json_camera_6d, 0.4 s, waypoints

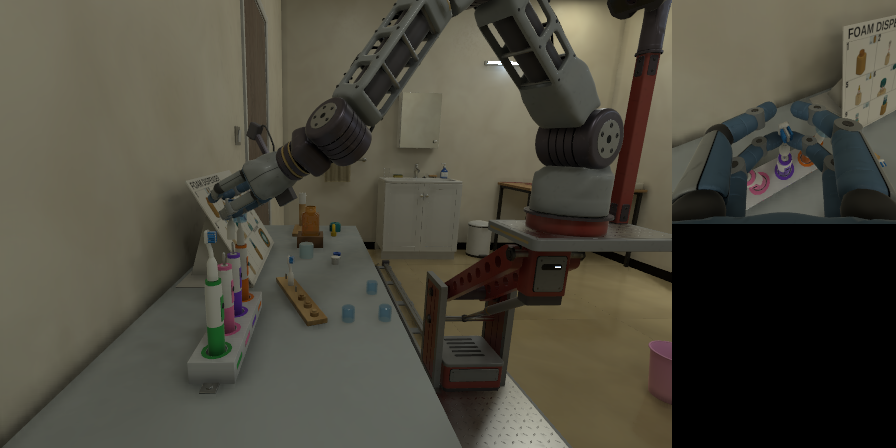R -198 -35 642, -80 40 44, 38 -21 90, 14, tips 19 -15 147, 18 15 146, -18 8 144, -18 -9 144. Camera 347, 2 -98 -21
{"arm": {"position": [-0.198, -0.035, 0.642], "rotation": [-0.455, -0.890, -0.016, 0.383, -0.212, 0.899], "gripper": 0.014, "thumb": [0.019, -0.015, 0.147], "index": [0.018, 0.015, 0.146], "middle": [-0.018, 0.008, 0.144], "ring": [-0.018, -0.009, 0.144]}}

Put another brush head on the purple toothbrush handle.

{"arm": {"position": [-0.196, -0.023, 0.645], "rotation": [-0.454, -0.891, -0.016, 0.382, -0.211, 0.900], "gripper": 0.014, "thumb": [0.019, -0.015, 0.147], "index": [0.018, 0.015, 0.146], "middle": [-0.018, -0.008, 0.135], "ring": [-0.018, 0.008, 0.135]}}
